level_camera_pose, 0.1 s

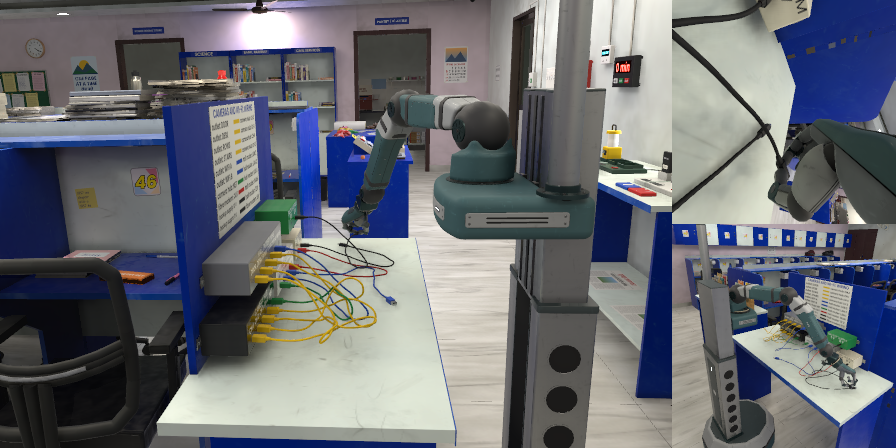R 67 502 1860, 31 81 50, -84 0 54, 2, tips 18 34 106, 19 58 108, 7 44 63. Base. Camera 546, -1 24 97, 100 3 0
R517626715531581550416500554002t500500500i500500500m500500500 B500500500

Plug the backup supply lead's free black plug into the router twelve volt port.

R517625715532582549416500555000t500504499i500496498
